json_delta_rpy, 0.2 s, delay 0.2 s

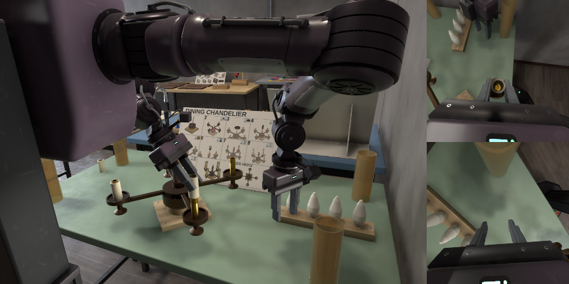R 275 -418 895, 0 0 -100, -78 63 0, 46. L 209 -203 979, 0 -57 -83, -100 2 -1, 26. Base. Camera -360 -500 1308, 87 36 -33, 37 -93 -5

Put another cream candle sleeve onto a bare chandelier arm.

{"left": {"position": {"x": 0.8, "y": 0.0, "z": -4.4}, "grip": 0.17}}
